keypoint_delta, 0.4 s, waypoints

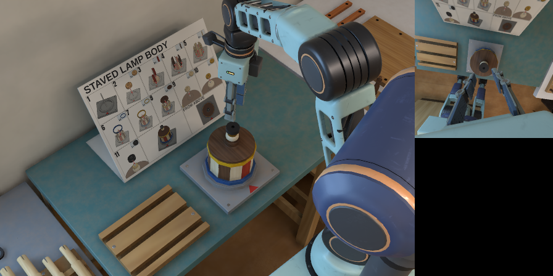R 76 945 847, 0 100 0, 40 0 92, 46. Base. Camera 2028, 1 78 62, 100 -1 0

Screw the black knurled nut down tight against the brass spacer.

R499480501501500498501501498
